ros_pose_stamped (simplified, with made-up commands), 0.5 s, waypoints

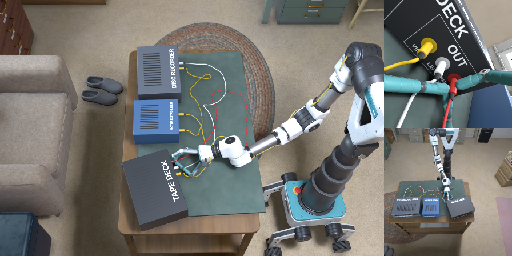R 768 -69 36, 94 2 -33, 18 -86 47, 6, tips 0 -4 164, 15 11 166, -6 3 166. Base. Camera 795 769 1785, -7 -50 -86, -99 10 2
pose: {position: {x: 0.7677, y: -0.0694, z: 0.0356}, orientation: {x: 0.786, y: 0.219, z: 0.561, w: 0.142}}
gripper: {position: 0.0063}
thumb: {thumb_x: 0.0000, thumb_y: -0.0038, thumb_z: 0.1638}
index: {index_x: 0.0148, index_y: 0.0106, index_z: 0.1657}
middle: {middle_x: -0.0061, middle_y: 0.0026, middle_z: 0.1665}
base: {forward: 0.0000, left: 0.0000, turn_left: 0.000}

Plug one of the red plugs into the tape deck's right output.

pose: {position: {x: 0.7582, y: -0.0720, z: 0.0362}, orientation: {x: 0.787, y: 0.218, z: 0.559, w: 0.144}}
gripper: {position: 0.0239}
thumb: {thumb_x: 0.0000, thumb_y: -0.0200, thumb_z: 0.1678}
index: {index_x: 0.0147, index_y: 0.0084, index_z: 0.1669}
middle: {middle_x: -0.0154, middle_y: 0.0091, middle_z: 0.1675}
